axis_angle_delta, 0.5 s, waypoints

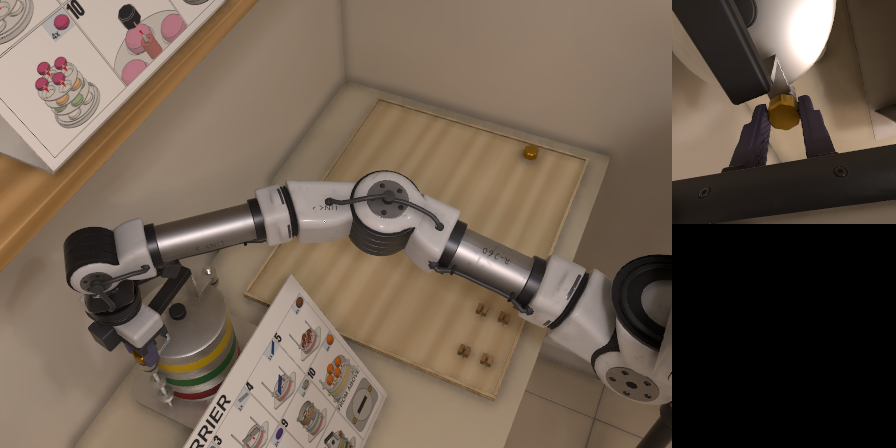R 867 242 1050, 0 0 -100, -99 14 0, 28. Base. Camera 338 536 1954, 33 -54 -78, -88 -47 -5

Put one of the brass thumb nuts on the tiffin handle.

position: 0.0 0.0 -0.1; rotation: 0.00 0.01 -1.00 1.0; gripper: 4.3
